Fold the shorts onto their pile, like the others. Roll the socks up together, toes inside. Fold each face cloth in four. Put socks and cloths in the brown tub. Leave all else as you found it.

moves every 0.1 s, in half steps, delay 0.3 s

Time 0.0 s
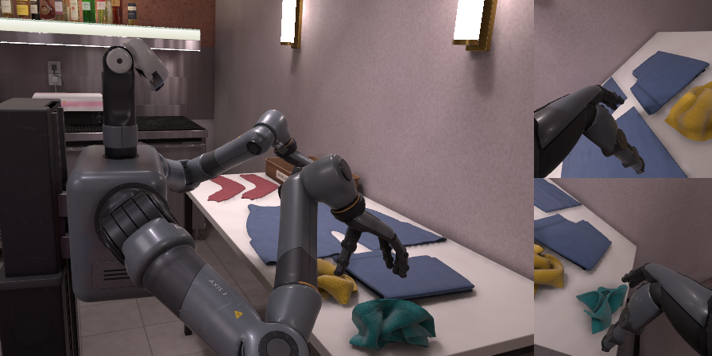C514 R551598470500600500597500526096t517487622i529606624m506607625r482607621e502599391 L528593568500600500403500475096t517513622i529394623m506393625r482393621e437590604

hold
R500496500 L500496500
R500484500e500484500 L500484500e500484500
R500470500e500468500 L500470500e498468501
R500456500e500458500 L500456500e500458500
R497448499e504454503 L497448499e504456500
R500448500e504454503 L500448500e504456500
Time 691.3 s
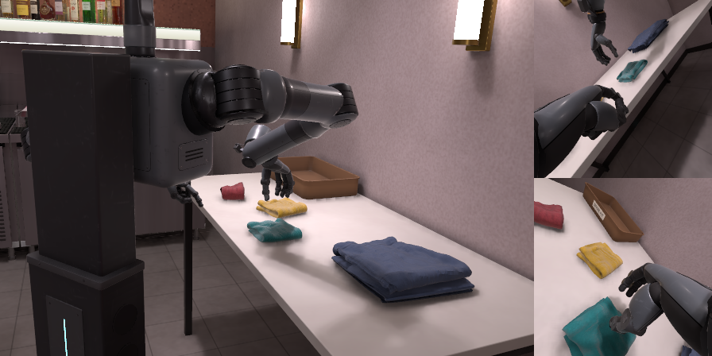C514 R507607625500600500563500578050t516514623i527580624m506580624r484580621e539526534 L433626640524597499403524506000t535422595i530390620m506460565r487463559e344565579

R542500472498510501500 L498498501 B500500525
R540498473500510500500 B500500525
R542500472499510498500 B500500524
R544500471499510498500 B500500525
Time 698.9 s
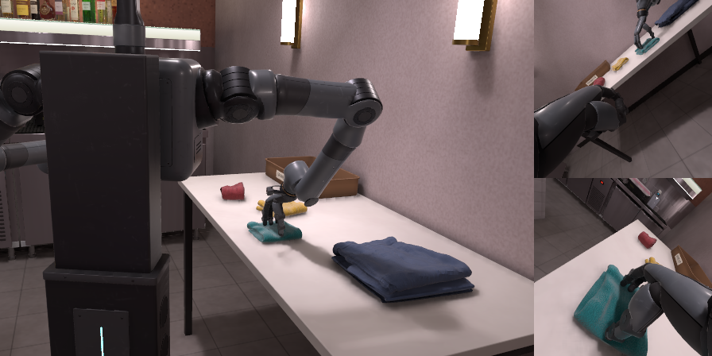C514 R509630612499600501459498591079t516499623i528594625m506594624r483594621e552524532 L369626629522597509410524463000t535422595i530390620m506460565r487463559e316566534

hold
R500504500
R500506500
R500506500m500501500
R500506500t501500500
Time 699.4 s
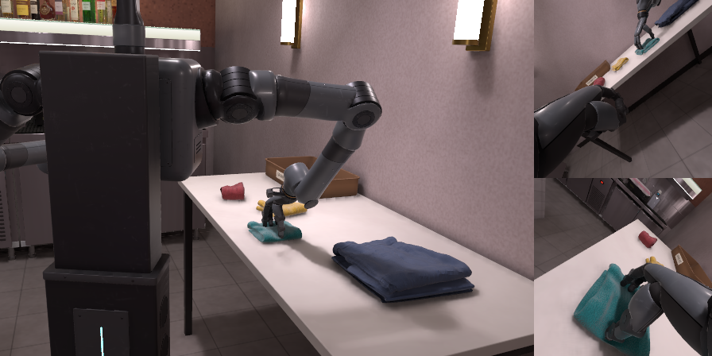C514 R509632612499600502459498591079t517499623i528594625m506594624r483594621e552525532 L369626629522597510410524463000t535422595i530390620m506460565r487463559e316566534

R500506500
R500508500
Rm500502501r500501499
hold
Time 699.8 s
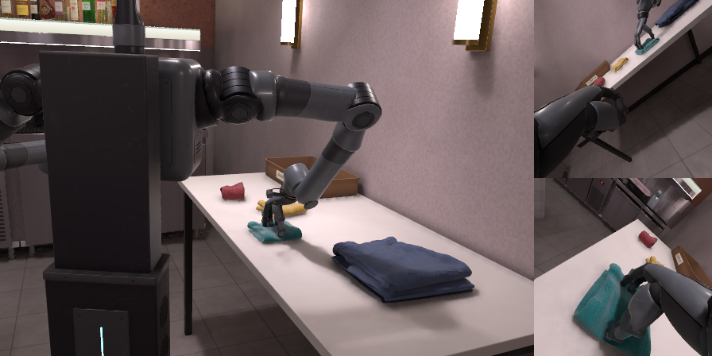C514 R509632612499600502459498591079t517499623i528594625m506594624r483594621e552526532 L369626629522597510410524463000t535422595i530390620m506460565r487463559e316566534

R502508499
Ri500501500
R500508500
hold
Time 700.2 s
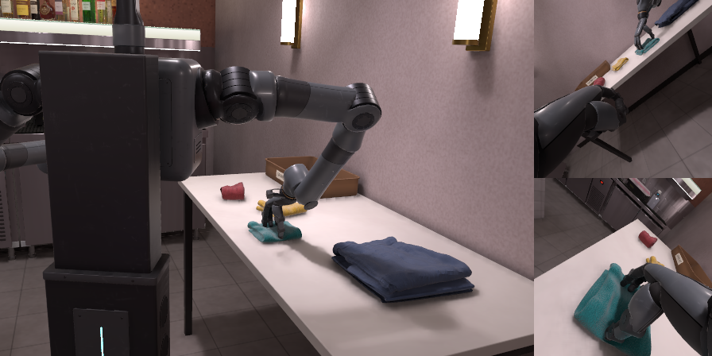C514 R509632612499600502459498591079t517499623i528594625m506594625r483594621e552526532 L369626629522597510410524463000t535422595i530390620m506460565r487463559e316566534

hold
Rt500500501m500503500r500501501
hold
Rt500501501
hold
Rt500501500i500498500m500499500r500496500
R500510500t500507501i500495501m500497500r501493500
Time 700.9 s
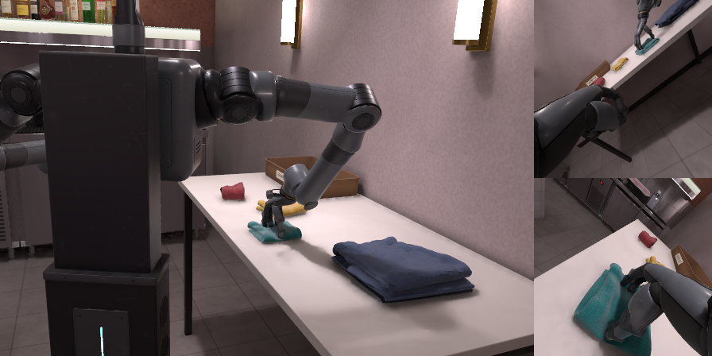C514 R509632612499600502459498591079t517499624i528594625m506594625r483595621e552526532 L369626629522597510410524463000t535422595i530390620m506460565r487463559e316566534

Rt500513501i499492501m500496500
Ri499492501m500496500
Rt500508500i500495500m500498500
Rt500502500r500497500
R503510496500500500500t500498499m500499500r500497500
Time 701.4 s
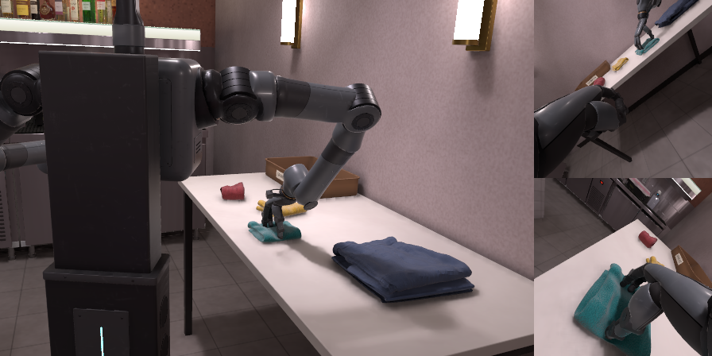C514 R509632613499600502459498591074t517502625i528592625m506592624r484590621e552526532 L369626629522597510410524463000t535422595i530390620m506460565r487463559e316566534

Rt500497499i500499500r500496500
R503510496500500500500t500497499
Ri500498500m500498501r500496500
Rr500496500
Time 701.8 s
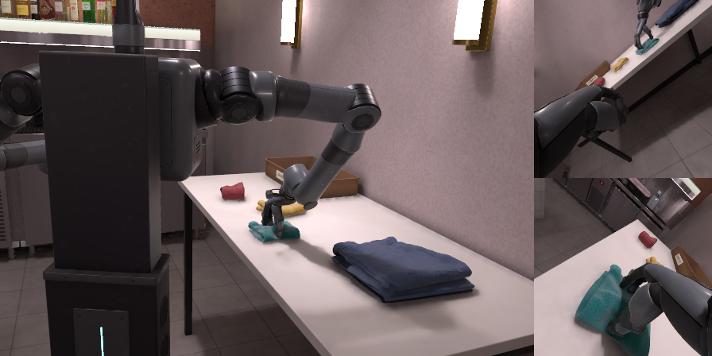C514 R509632613499600503459497591066t516508625i527589625m506591624r484589621e552527532 L369626629522597510410524463000t535422595i530390620m506460565r487463559e316566534

R503510496498500501500
Rm500498500
Rt500499500
hold
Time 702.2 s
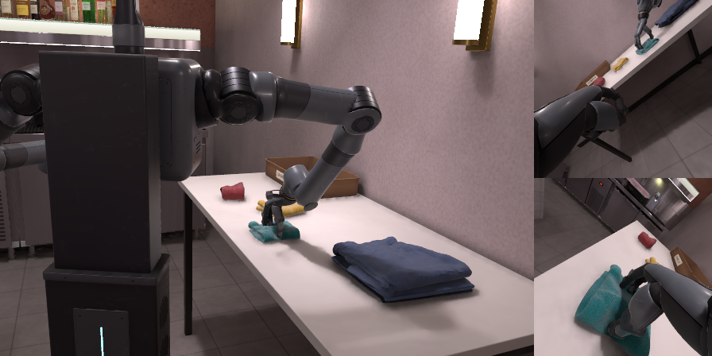C514 R509632613499600504459496591068t516505624i527589625m506590625r484585621e552528531 L369626629522597510410524463000t535422595i530390620m506460565r487463559e316566534

hold
Rt500501500i500497500m500498500
Rt501507500i500494500m500496500
Rt501515500i499490500m500494500r500498500
R502510495500500500500t501524498i499485499m500491499r500497500
Rt501525496i499483498m500489499r500495500
Ri499485498m500488499r501492500
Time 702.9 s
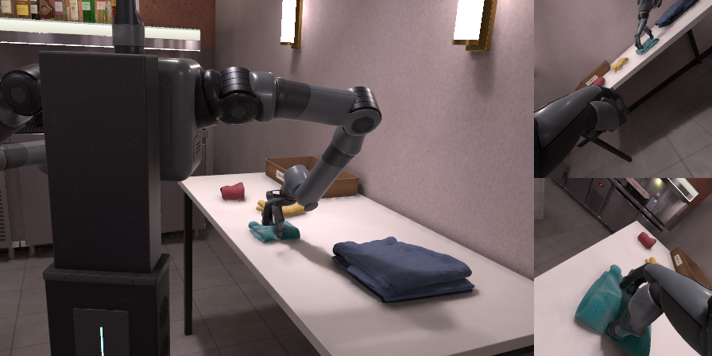C514 R509633613499600504459496591067t517506624i527588625m506589624r484584621e552528531 L369626629522597510410524463000t535422595i530390620m506460565r487463559e316566534

R503510496t501508498r501492500
Rt500498500i500497500m500496500r500497500
Rt500488502i501505501m500502501r500503500
Rt499484502i501509501m500505501r499506500
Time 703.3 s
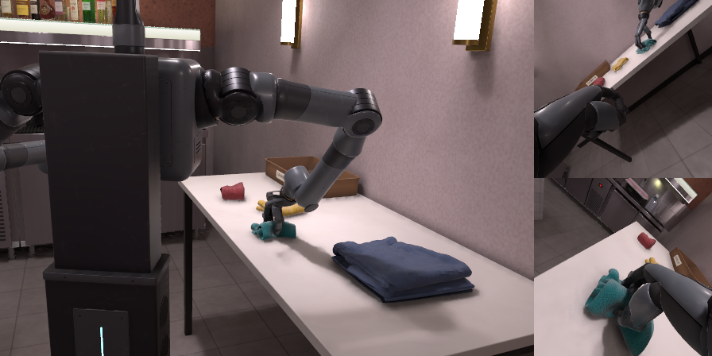C514 R509633613498600505459495591032t517529622i526574624m506579623r485579621e552529529 L369626629522597510410524463000t535422595i530390620m506460565r487463559e316566534

Rt499485501i501509501r499506500
Rt499488500i501509500m500504501r499506500
Rt500495500i501508500m500503501
R498510501t501500500m500503501
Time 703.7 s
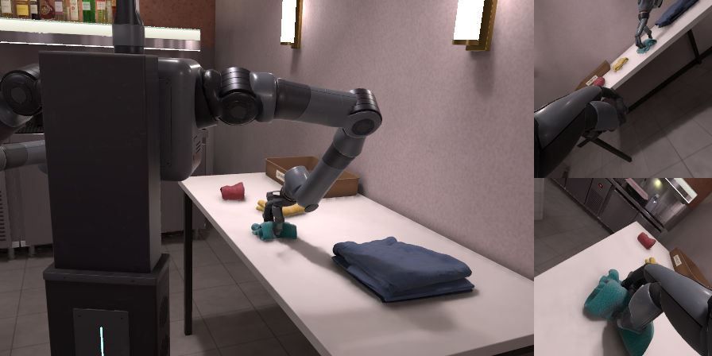C514 R509633613498600505459495591037t517523623i526574624m506578624r485577621e552529529 L369626629522597510410524463000t535422595i530390620m506460565r487463559e316566534

Rt501504501i500501501m500501501r500498500
Rt501511499i500495500m500498500r501494500
Rt501519498i499490500m500495500
Rt501524495i499486498m500493499r500495500
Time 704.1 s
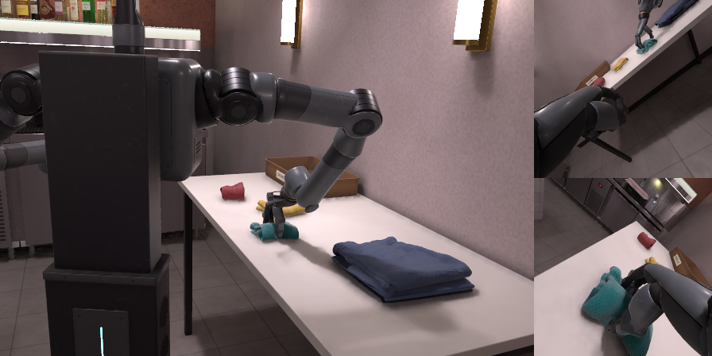C514 R509633612498600505459495591056t516509623i527581624m506581624r484582621e552529529 L369626629522597510410524463000t535422595i530390620m506460565r487463559e316566534

Rt501521495i499486498m500492499r500495500
R504510494t501512498m500493500r501494500
R504510494t500503500i499493499r501493500
Rt499499501i500496500r501494500
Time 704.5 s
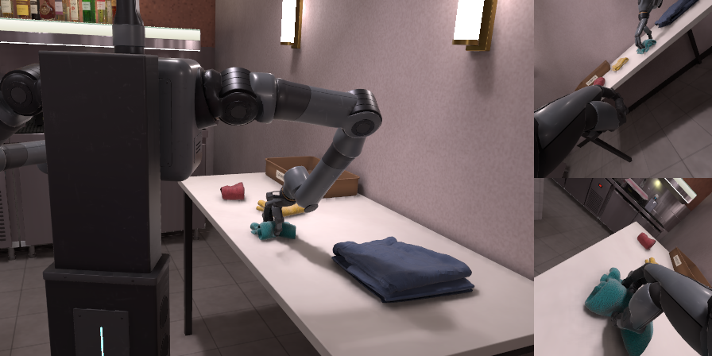C514 R509633613498600505459495591040t518522623i526578624m506579624r485578621e552529529 L369626629522597510410524463000t535422595i530390620m506460565r487463559e316566534

Rt499497501i500497500r500494500
R503512496t499497501i500498500m500497500
Rt499497501
Ri500499501m500499501
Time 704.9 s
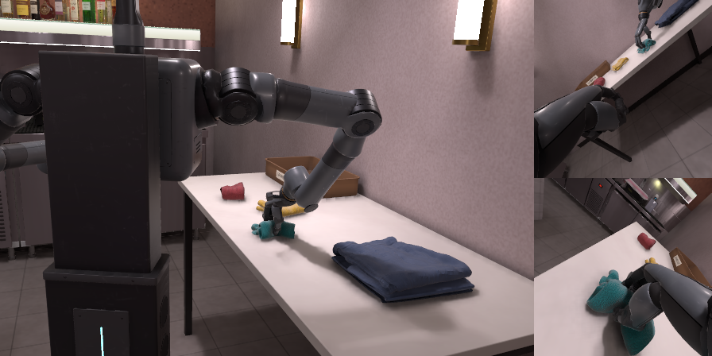C514 R508633613498600505459495591027t518530622i526572624m506575624r485572621e552529530 L369626629522597510410524463000t535422595i530390620m506460565r487463559e316566534

R504512494t500499501
Rt500499500
Rr500497499
Ri500500499m500498500r500499499
Rt499501500i500498500m500496500r500500499
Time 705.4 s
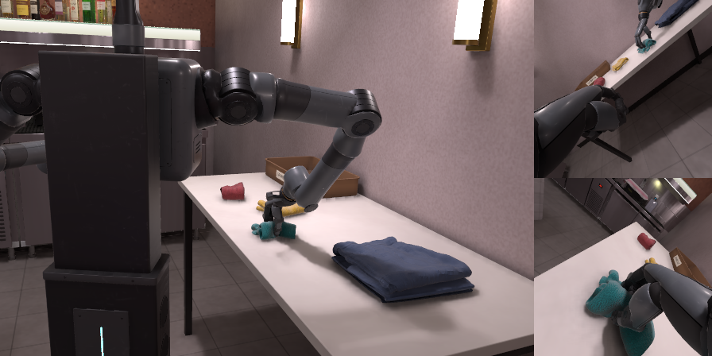C514 R508633613498600505459495591032t517524624i526571625m506574624r485570622e552529529 L369626629522597510410524463000t535422595i530390620m506460565r487463559e316566534

R504510494t500504500i500496500m500499500r500497500
Rt500512498i499492499m500497500
R504512496t501519495i499488497m500495499
R503512496t501519495i499488497m500494499r500496499
Ri499489497
Rm500495499
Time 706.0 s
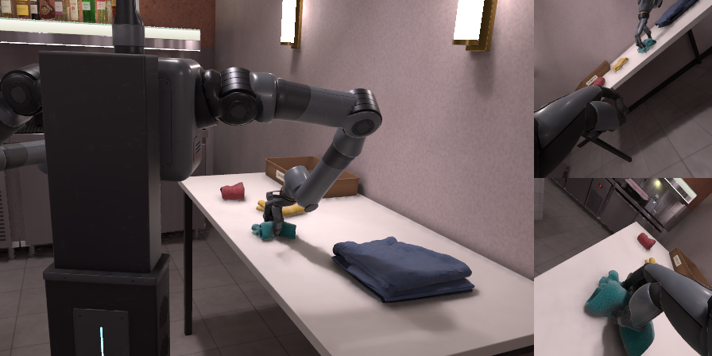C514 R509633613498600505459495591030t517525623i526570625m506573624r485569621e552529529 L369626629522597510410524463000t535422595i530390620m506460565r487463559e316566534

Rt501514496i499489498m500494499r500496500
hold
hold
R504512494t501515495i499489497m500494499r500496499
Ri499489497
Rt501516495
hold
hold
Rm500494499
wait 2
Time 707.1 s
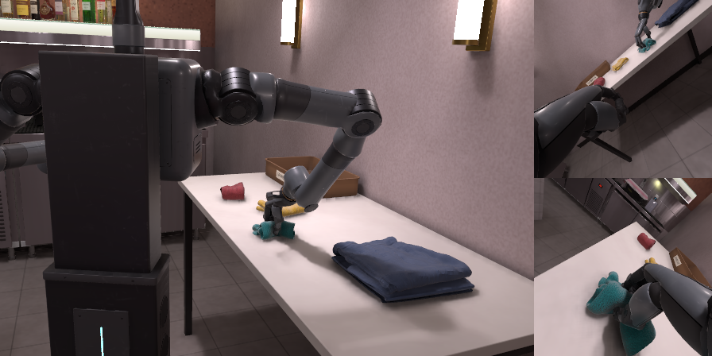C514 R509633613498600505459495591021t517531622i525566625m506570624r486566621e552529529 L369626629522597510410524463000t535422595i530390620m506460565r487463559e316566534

R501502497498500501500
R503500496r500496500
R502496495497500499500i499489497
R503488496
R501482497i499489497
R500476500i499489497
R500470500498504501500t501517495m500495498
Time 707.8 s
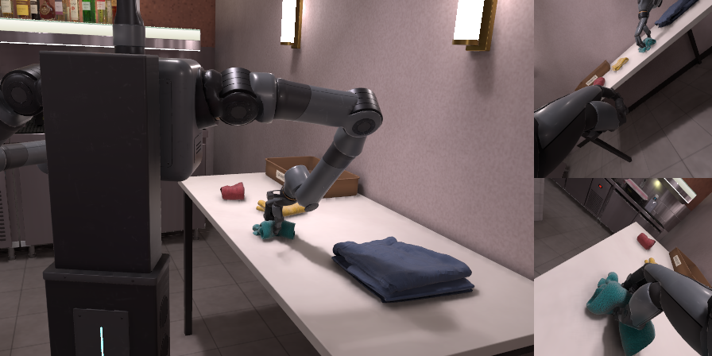C514 R509632612498600505459495591020t517531623i525566625m506569624r486565622e552528529 L369626629522597509410524463000t535422595i530390620m506460565r487463559e316566534

R503466501498506501500
R501460502497506499500i499489497r500497499
R498454501497506499500
R498448501497506499500i499488497
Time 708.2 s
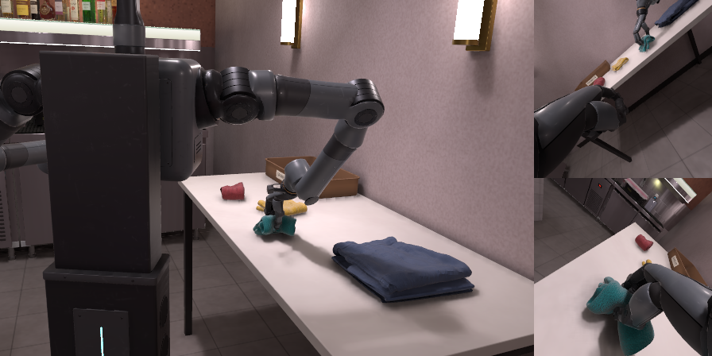C514 R509627612498600504460496592020t517531623i525565625m506568624r486564622e552522530 L369626629522597509410524463000t535422595i530390620m506460565r487463559e316566534

R500450500498506501500m500495499
R500466500
hold
Rt502518494m500494498r500497499
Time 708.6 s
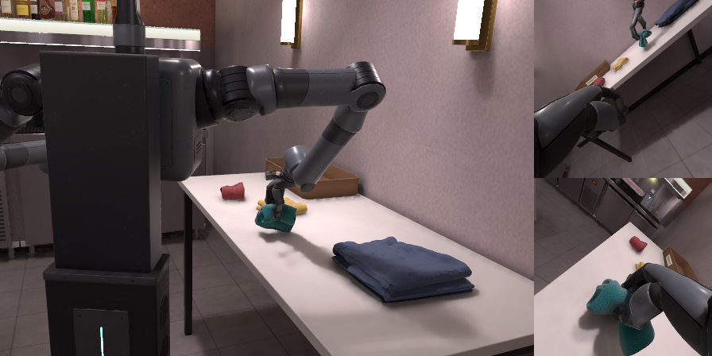C514 R509617612499600502464497593019t517531623i525565625m506568624r486564622e552512530 L369626629522597509410524463000t535422595i530390620m506460565r487463559e316566534

Ri499488496
hold
hold
hold
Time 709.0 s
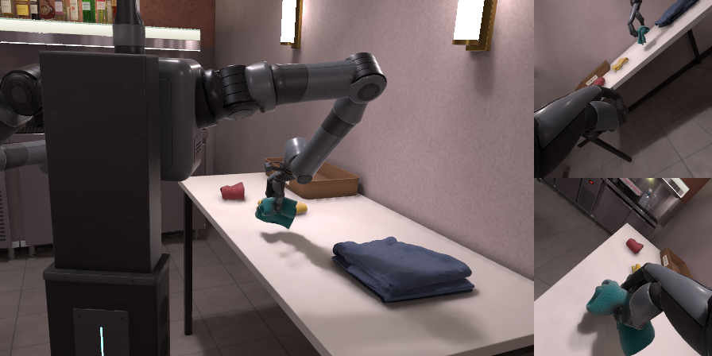C514 R509613612498600502466497594019t516530623i525564625m506567624r486564621e552509529 L369626629522597509410524463000t535422595i530390620m506460565r487463559e316566534

hold
hold
hold
hold
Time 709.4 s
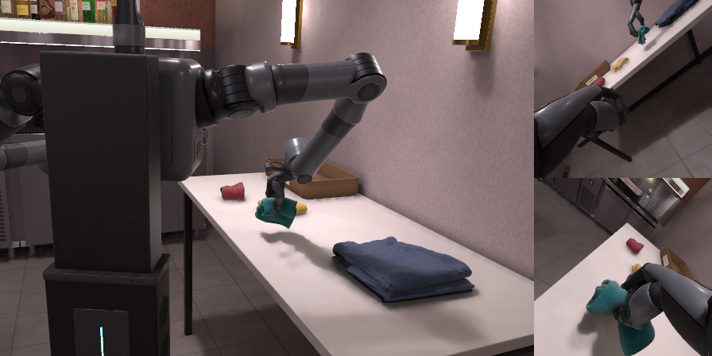C514 R509613612498600502466497594019t516530623i525564625m506567624r486563621e552509529 L369626629522597509410524463000t535422595i530390620m506460565r487463559e316566534

hold
hold
hold
hold
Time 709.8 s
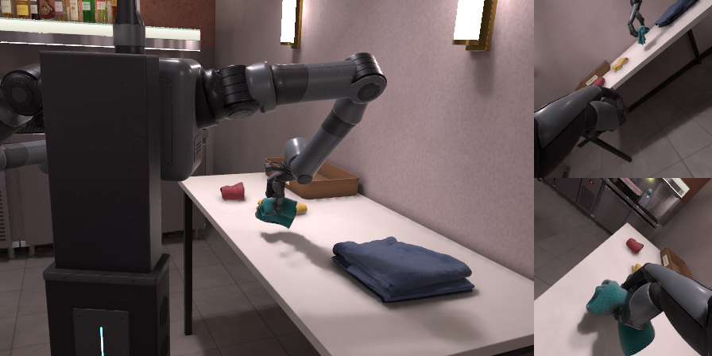C514 R509613612498600502466497594019t516530623i525564625m506567624r486563621e552509529 L369626629522597509410524463000t535422595i530390620m506460565r487463559e316566534

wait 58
Lt500507508i500500501m500501504r500500501
Lt497527522i500501502m500499523r501503514
Lt490562531i500504503m500473552r500490545
Lt485573522m500441554r497453560
Lt485563508m500442537r495435548
Lt490540497m500460511r495439520
Lt495520496m500480500r497467501
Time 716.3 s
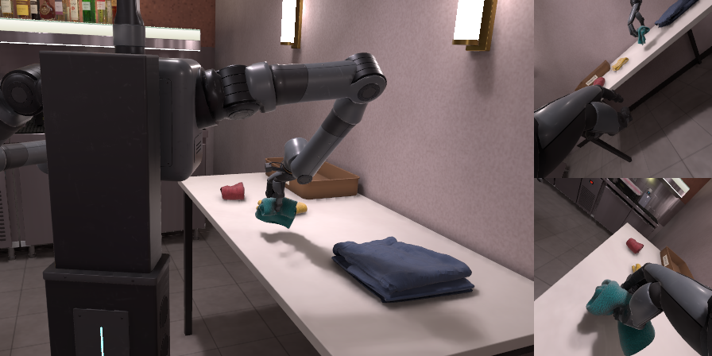C514 R509613612498600502466497594019t516530623i525564625m506567624r486563621e552509529 L369626629522597509410524463004t533446615i529390622m506459589r488466575e316566534

Lm500489499r499486497
hold
hold
hold
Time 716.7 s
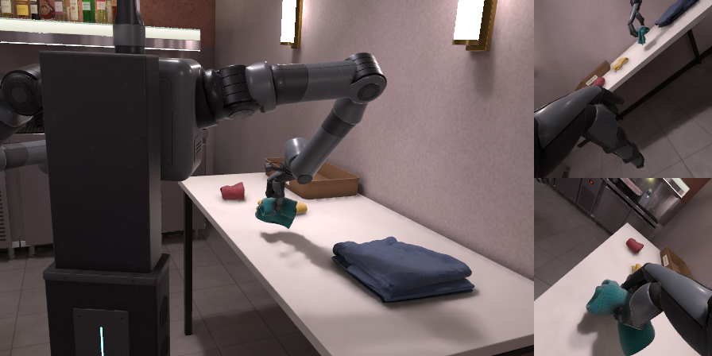C514 R509613612498600502466498594019t516530623i525564625m506567624r486563621e552509529 L369626629522597509410524463093t518508624i529394623m506402625r483402623e316566534

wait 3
R490480512502512499500 L504470498497492504500
R483462524504524498500 L508442498496482506500
R479454529504528500500 L509434496497480508500
R479458529504526500500 L508440494496480509500
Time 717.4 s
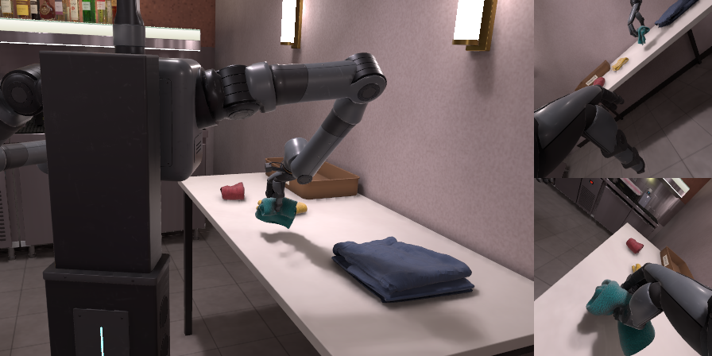C514 R509613612498600502466498594019t516530623i525564625m506567624r486563621e552509529 L369626629522597509410524463096t517513622i529394623m506393625r482393621e316566534

R480466530504526500500 L508446494495480507500
R482474531504528500500e493496526 L511452495495480507500
R482480531504528500500 L510456493495480507500
R485482532504528498500r500496499 L509460491496482504500
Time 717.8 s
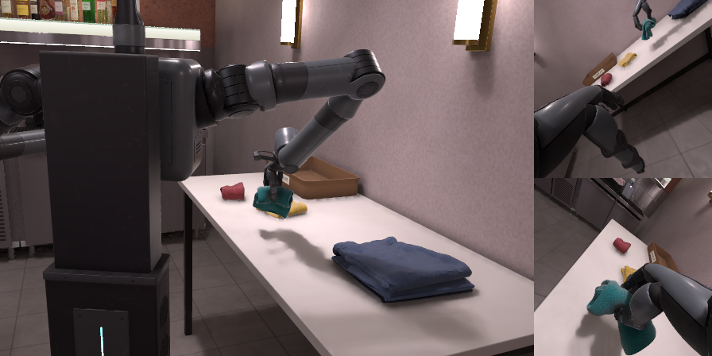C514 R505605617499600505482495598019t515531623i525564625m506567624r486563621e551507531 L370615629516598509414519452096t517513622i529394623m506393625r482393621e311560531

R484484530504528498500 L509464491496484504500
R484486530505528497500 L508466489496486504500
R485488532505528497500 L510468488494486505500
R485488532504528498500 L509472487494484505500
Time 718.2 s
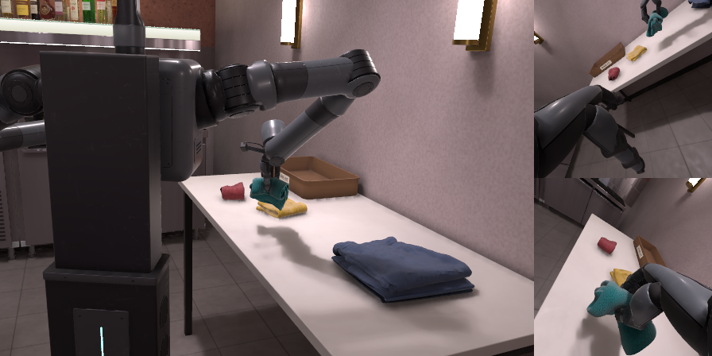C514 R501600625501600508505492600019t514531623i525564625m506567624r486564621e549507537 L372604627509599507423512438096t517513622i529394623m506393625r482393621e308556530

R485490532504526498500 L509474487496484506500
R485492532504526500500 L510476484496484504500
R485496532504528500500 L512482483494486505500
R486496530504526498500 L510486484496486504500
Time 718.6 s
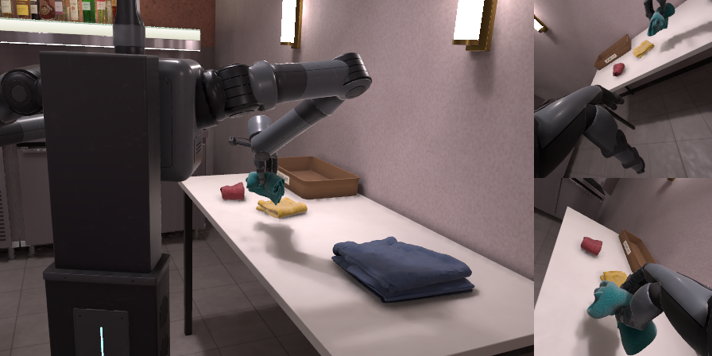C514 R498597632504599510525489596018t513531623i525563624m506567624r486564621e546509546 L374597624505600504430506429096t517513622i529394623m506393625r482393621e307554530

R491498518504516498500e480504530 L506492490497492504500
Rt506518495 L503498496498498501500
R502498499500502500500
R502498499500502500500
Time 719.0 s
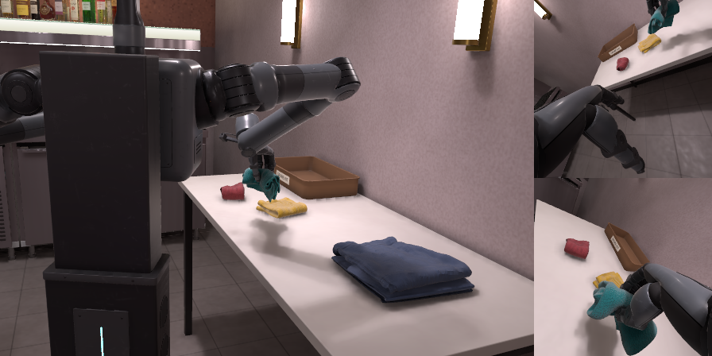C514 R495596639506599512543487589018t512531622i525563624m506567624r486564621e541512555 L376592621501600501438501421096t517513622i529394623m506393625r482393621e307554530

hold
hold
hold
hold
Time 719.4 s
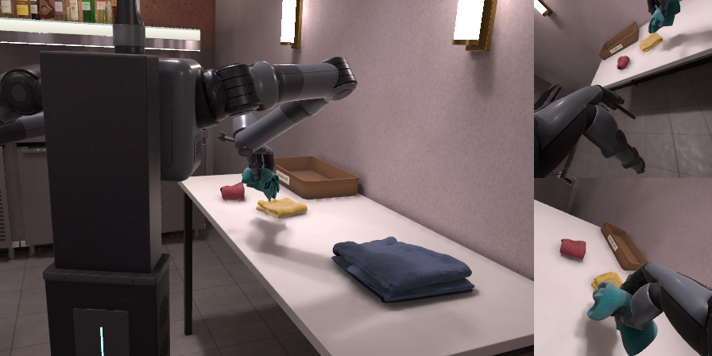C514 R495595640507599513546486588018t512530623i525563624m506567624r486564621e540511556 L376592620500600500439500421096t517513622i529394623m506393625r482393621e307554530

L499500498 B501500501
B506500508
B518500523
R497502504 L497502504 B531501542
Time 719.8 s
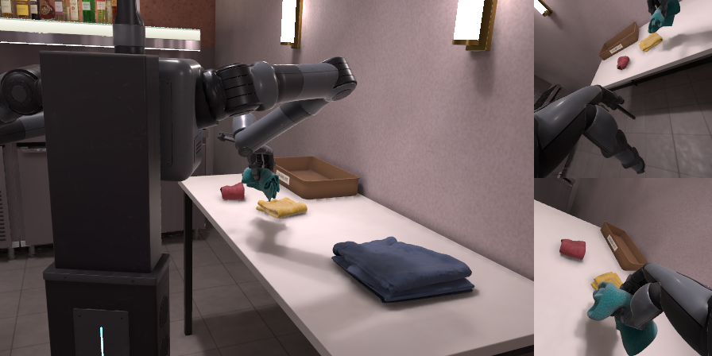C514 R494595640507599513546486588018t512530623i525563624m506567624r486564621e540511556 L376592620500600500439500421096t517513622i529394623m506393625r482393621e307554530

R495506512 B542502557
B548503565
R494502505 B550503565
B548503562
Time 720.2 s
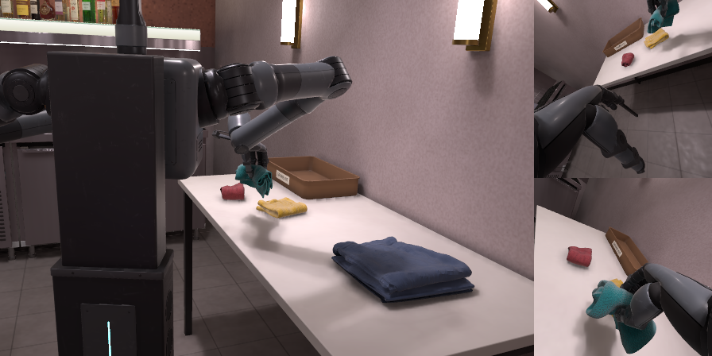C514 R489595646506599514542485589018t512531623i525563624m506567624r486564621e537511570 L372591622500600501442500418096t517513622i529394623m506393625r482393621e305554530

L501496493 B542502553
B531502540
B519501523
R506496495 L504496496 B508501507
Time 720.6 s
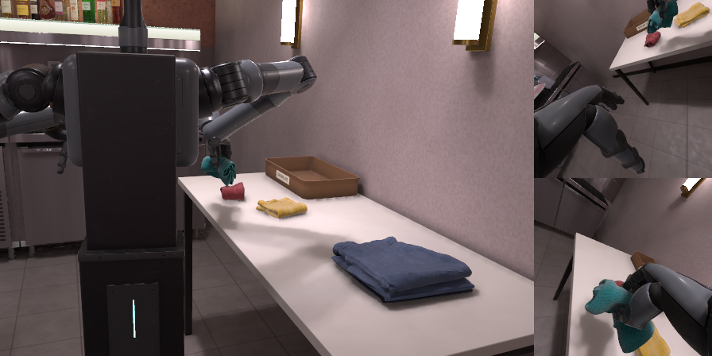C514 R452596682503599514522486597018t515531623i525563624m506567624r486563621e518512612 L343593632500600500461500408096t517513622i529394623m506393625r482393621e300554527

L506494495 B508500498
R508496494 B518500497
B531500499
B542501500
